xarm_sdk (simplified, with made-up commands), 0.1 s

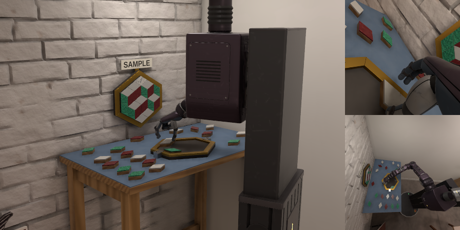R 420 -395 49, 14 0 -99, 97 20 13, 48, tips 12 9 105, 20 70 105, 5 70 105, -9 34 55, -18 33 50. Base. Camera -351 1046 494, 45 -87 -21, -89 -46 0
arm.set_servo_cartesian([420.3, -394.7, 48.8, 172.3, 1.6, 101.3])
arm.set_gripper_position(511)
arm.move_thumb(12.3, 8.6, 104.7)
arm.move_index(20.1, 69.5, 105.2)
arm.move_middle(5.3, 69.8, 104.9)
arm.move_ring(-8.7, 33.9, 55.4)
arm.move_little(-18.3, 32.9, 49.8)
base.move(0.0, 0.0, 0.0)

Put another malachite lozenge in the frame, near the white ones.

arm.set_servo_cartesian([433.3, -383.1, 64.5, 173.4, 1.4, 102.8])
arm.set_gripper_position(514)
arm.move_thumb(12.3, 8.9, 104.7)
arm.move_index(20.1, 69.7, 105.2)
arm.move_middle(5.3, 70.3, 104.9)
arm.move_ring(-8.8, 34.1, 55.5)
arm.move_little(-18.2, 32.9, 49.8)
base.move(-0.1, -0.1, 0.0)
